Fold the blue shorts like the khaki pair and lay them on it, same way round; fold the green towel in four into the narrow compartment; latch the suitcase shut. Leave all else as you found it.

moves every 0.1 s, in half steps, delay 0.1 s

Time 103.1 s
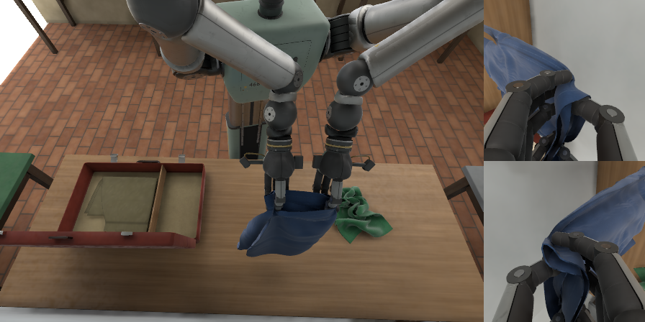C559 R525648304502571430502570571000t500499640i523495640m500517649r477505645e471547347 L556648303493571430497429429000t500504641i523500642m500486647r477496644e619555378

R496498490 L505498489500496500500 B494503497
R496498490 L505498487 B494504496
R496496490500500500500 L505496487 B494504496
R497496486 L506496485498498499500 B492505496
R500498485500498500500 L509498484498496499500 B491505496
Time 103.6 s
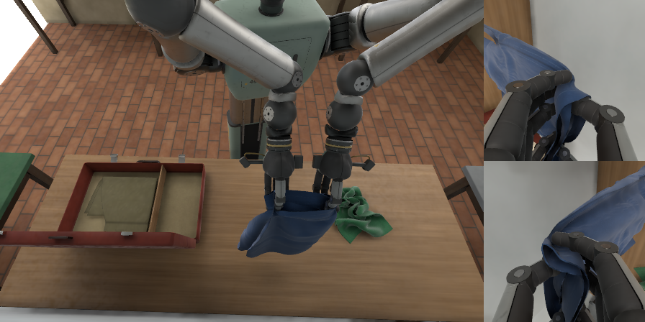C559 R525648304503571430502570571000t500499640i523495640m500517649r477505645e469548350 L556648303493571430498430429000t500504641i523500642m500486647r477496644e619556379

R497498486 L509498484 B491505495
R498496484497498501500 L507496483 B491505494
R498496480 L506496481500496500500 B490506494
R498498480500498500500 L506496479 B489506494
R498498480 L508498480498496499500m500522491 B489506494
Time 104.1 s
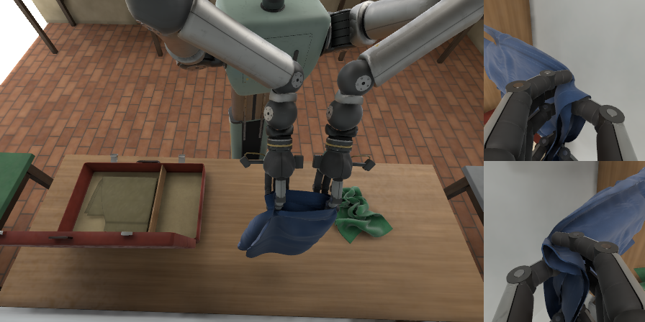C559 R525648304502571429502571571000t500499640i523495640m500517649r477505645e468549354 L556648303493571430498429429000t500504641i523500642m500486647r477496644e619557380

R498498478500498500500 L508498480498496499500 B489507494
R498496478498498499500e490506494 L506498479500496500500 B488507493
R499496476498498499500e491506494 L508496475500496500500 B487507493
R499496476500496500500e490508492 L510496476 B487507493
R499496476e489510489 L508496475498496499500 B487508493
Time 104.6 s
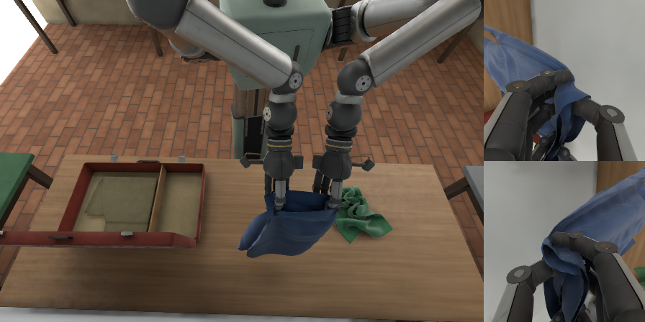C559 R525648304502571429502571571000t500499640i523495640m500517649r477505645e466552361 L556648303494571430498430429000t500504641i523500642m500486647r477496644e619559384

R498498473498498499500 L509498473 B487508492
R501498472498498499500 L509498473500496500500 B486508492
R501496472500496500500 L511496472500494500500 B486508492
R498496473 L509496473 B486509492
R499496471498498499500 L509496473498496499500 B485509492
